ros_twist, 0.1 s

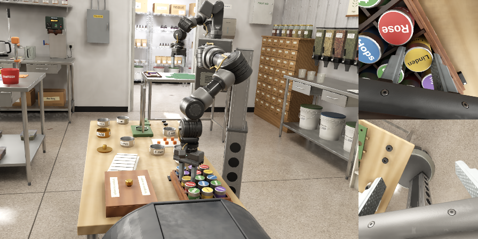R 318 -381 383, 0 0 -100, -48 -88 0, 110. L 74 722 63, 0 0 -100, 92 -39 0, 40. Base. Camera -62 1897 625, 15 -95 -26, -98 -17 6

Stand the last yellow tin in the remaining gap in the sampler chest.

right_twist: {linear: {x: 0.000, y: 0.000, z: 0.000}, angular: {x: 0.00, y: 0.00, z: 0.00}}
right_gripper: {position: 0.110}
left_twist: {linear: {x: -0.004, y: -0.001, z: -0.001}, angular: {x: 0.00, y: 0.00, z: 0.00}}
left_gripper: {position: 0.056}
cmd_vel: {linear: {x: 0.000, y: 0.000}, angular: {z: 0.00}}
